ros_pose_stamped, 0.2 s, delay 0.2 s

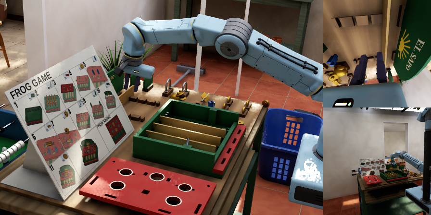R 776 48 103, 14 0 -99, 98 16 14, 23. Camera 147 1438 730, 31 -85 -42, -93 -36 5
pose: {position: {x: 0.7755, y: 0.0484, z: 0.1028}, orientation: {x: 0.648, y: 0.758, z: 0.045, w: 0.055}}
gripper: {position: 0.0230}

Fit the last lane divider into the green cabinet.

pose: {position: {x: 0.8090, y: 0.0366, z: 0.0832}, orientation: {x: 0.706, y: 0.704, z: 0.057, w: 0.058}}
